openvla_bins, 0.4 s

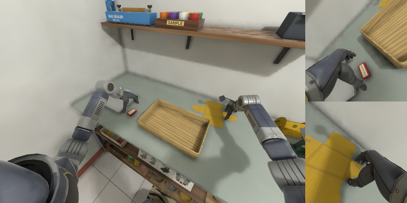R 493 86 744, 0 75 66, 48 -58 65, 64, tips 17 8 125, 21 86 126, 4 87 125, -12 88 122, -27 87 110. L -142 33 731, 0 75 66, -64 51 -58, 96, tips 15 12 123, 21 -106 124, 4 -106 125, -13 -107 122, -28 -104 102. Base. Camera 1371, 0 -75 -66

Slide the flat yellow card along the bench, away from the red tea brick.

158 142 112 127 131 131 172 128 128 128 128 129 128 128 128 128 128 128 128 128 128 128 128 128 128 128 128 128 255 128 128 128 128 128 128 128 128 128 128 128 128 128 128 128 128 128 128
